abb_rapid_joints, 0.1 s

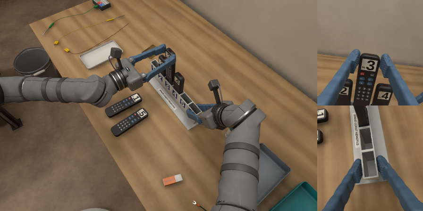R joints 69 17 -72 46 -98 72 -81, 721 -40 61, 14 63 -77, 98 -21 1, 26. L joints 43 33 -59 100 134 48 71, 734 116 222, 98 -21 4, -21 -98 1, 40. Camera 354 -233 736, 37 38 -85, 70 -71 -2
T_ROB_R: MoveAbsJ [69.1,17.1,-71.9,46.1,-97.8,71.8,-81.5], vmax, fine, tool0;
T_ROB_R: g_MoveTo 25.7;
T_ROB_L: MoveAbsJ [43.0,33.2,-58.6,99.5,134.2,47.7,70.6], vmax, fine, tool0;
T_ROB_L: g_MoveTo 40.4;

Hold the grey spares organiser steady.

T_ROB_R: MoveAbsJ [69.2,17.0,-72.0,46.1,-97.8,71.9,-81.4], vmax, fine, tool0;
T_ROB_R: g_MoveTo 0.8;
T_ROB_L: MoveAbsJ [42.6,33.1,-58.5,99.4,133.6,47.5,71.0], vmax, fine, tool0;
T_ROB_L: g_MoveTo 30.6;
